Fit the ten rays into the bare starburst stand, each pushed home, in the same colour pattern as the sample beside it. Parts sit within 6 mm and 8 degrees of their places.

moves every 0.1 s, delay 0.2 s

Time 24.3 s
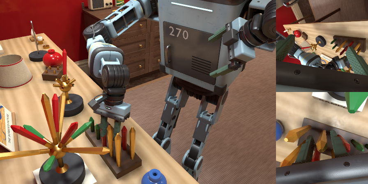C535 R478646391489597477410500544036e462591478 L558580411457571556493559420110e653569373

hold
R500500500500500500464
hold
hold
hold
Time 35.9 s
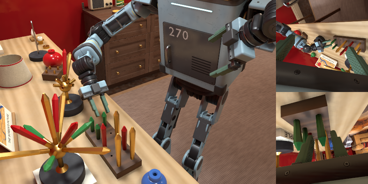C535 R468657433540570441583500556036e454613542 L558580411457571556493559420110e653570373

R503505496
R501502499
hold
hold
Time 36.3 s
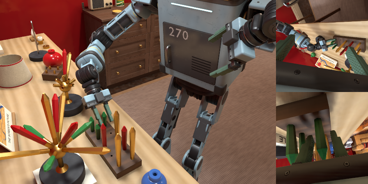C535 R471663429540570441583500556036e456616538 L558580411457571556493559420110e653570373

hold
hold
R499501500
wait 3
R500500500500500500464
hold
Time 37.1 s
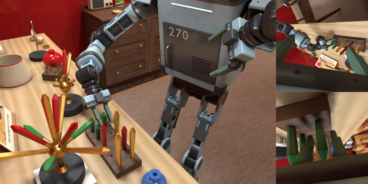C535 R471663429540571441583500556036e456616538 L558580411457571556493559420110e653570373

hold
hold
R500494500
R500485500
